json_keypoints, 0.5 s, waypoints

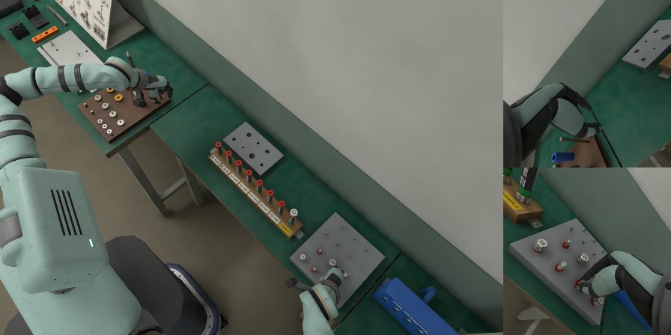R 500 -358 839, 1 1 -100, 100 0 1, 0, tips 12 33 105, 14 47 105, 5 37 56. L 520 377 952, 0 0 -100, -100 1 0, 17, tips 13 -19 104, 13 -60 106, 5 -37 62. Base. Camera 245 -326 1836, 31 33 -89, 72 -69 0
{"right": {"points": [499.4, -358.8, 958.7, 490.1, -357.8, 838.7, 510.1, -357.8, 838.8], "thumb": [12.4, 32.8, 104.6], "index": [13.9, 46.6, 105.4], "middle": [5.4, 36.7, 56.2]}, "left": {"points": [520.6, 376.7, 1072.3, 501.8, 376.9, 952.3, 538.9, 376.6, 952.2], "thumb": [12.8, -18.8, 104.4], "index": [13.3, -60.2, 105.6], "middle": [5.3, -36.7, 62.1]}, "base": [0.0, 0.0, 0.000]}

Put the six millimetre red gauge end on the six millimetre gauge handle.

{"right": {"points": [502.5, -325.4, 1021.5, 493.3, -324.4, 901.5, 513.3, -324.4, 901.6], "thumb": [13.3, 39.6, 102.5], "index": [14.8, 40.2, 103.2], "middle": [5.4, 37.7, 54.3]}, "left": {"points": [520.5, 376.9, 1072.5, 501.5, 376.9, 952.6, 538.7, 376.6, 952.5], "thumb": [12.9, -18.6, 104.4], "index": [13.2, -59.7, 105.6], "middle": [5.3, -36.8, 62.3]}, "base": [-0.1, 0.2, 0.000]}
